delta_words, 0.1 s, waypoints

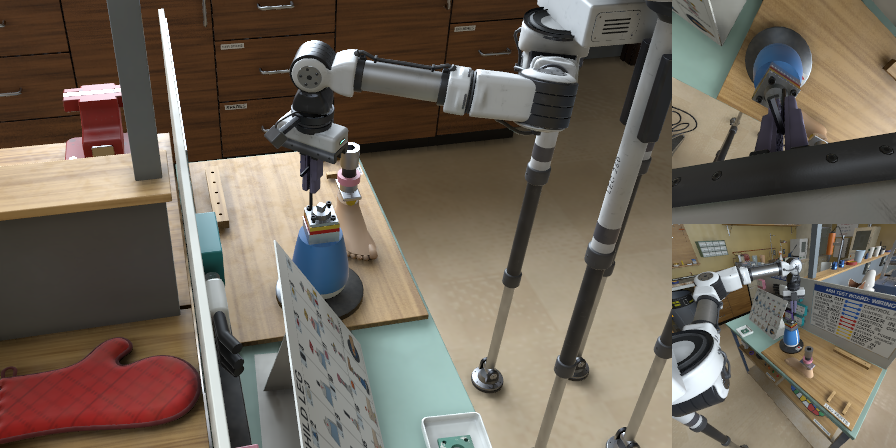R -21 792 1118, -1 100 1, -87 -1 49, 4. Base. Camera 1865, 2 62 79, 100 -3 0

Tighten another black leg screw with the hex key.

R right 5 near 17 tipaway 1 ccw 55 close 4 B500500500
